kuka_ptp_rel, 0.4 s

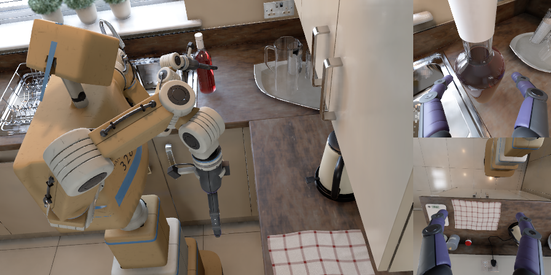R joints 157 21 -137 94 -77 58 53, 358 -280 451, 0 0 -100, 0 100 0, 126, tips 0 -74 146, 0 74 147. L joints 16 -7 69 120 3 -67 66, 277 671 157, 44 67 -59, 83 -55 0, 112, tips 0 65 146, 0 -64 146. Torso joints 672. Camera 441 -826 1221, -10 70 -71, 99 0 -14

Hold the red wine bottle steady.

R: PTP_REL {A1 -0.07, A2 0.03, A3 0.00, A4 0.00, A5 0.03, A6 -0.06, A7 0.02}
L: PTP_REL {A1 -14.03, A2 6.74, A3 -10.42, A4 -0.10, A5 -4.05, A6 0.03, A7 21.81}
L: GRIP(112.2)
